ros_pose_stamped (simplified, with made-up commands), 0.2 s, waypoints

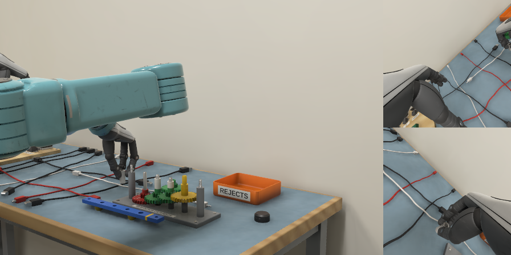R 568 26 54, 7 0 -100, 100 1 7, 3, tips 15 37 124, 24 53 126, 6 57 125. L 459 292 206, 0 0 -100, -100 0 0, 96, tips 15 12 123, 21 -106 124, 4 -106 125. Base. Camera -269 -860 375, 77 61 -17, 62 -78 -1
right_pose: {position: {x: 0.5684, y: 0.0257, z: 0.0537}, orientation: {x: 0.704, y: 0.710, z: 0.025, w: 0.023}}
right_gripper: {position: 0.0034}
right_thumb: {thumb_x: 0.0147, thumb_y: 0.0367, thumb_z: 0.1238}
right_index: {index_x: 0.0243, index_y: 0.0534, index_z: 0.1257}
right_middle: {middle_x: 0.0059, middle_y: 0.0569, middle_z: 0.1252}
left_pose: {position: {x: 0.4594, y: 0.2925, z: 0.2058}, orientation: {x: 0.708, y: -0.707, z: 0.000, w: 0.000}}
left_gripper: {position: 0.0960}
left_thumb: {thumb_x: 0.0152, thumb_y: 0.0120, thumb_z: 0.1231}
left_index: {index_x: 0.0212, index_y: -0.1057, index_z: 0.1242}
left_middle: {middle_x: 0.0041, middle_y: -0.1062, middle_z: 0.1253}
base: {forward: 0.0000, left: 0.0000, turn_left: 0.000}

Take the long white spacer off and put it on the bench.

right_pose: {position: {x: 0.5698, y: 0.0288, z: 0.0333}, orientation: {x: 0.704, y: 0.709, z: 0.028, w: 0.023}}
right_gripper: {position: 0.0000}
right_thumb: {thumb_x: 0.0158, thumb_y: 0.0464, thumb_z: 0.1204}
right_index: {index_x: 0.0225, index_y: 0.0475, index_z: 0.1238}
right_middle: {middle_x: 0.0060, middle_y: 0.0520, middle_z: 0.1224}
left_pose: {position: {x: 0.4601, y: 0.2923, z: 0.2055}, orientation: {x: 0.708, y: -0.707, z: 0.000, w: 0.000}}
base: {forward: 0.0005, left: -0.0002, turn_left: 0.000}
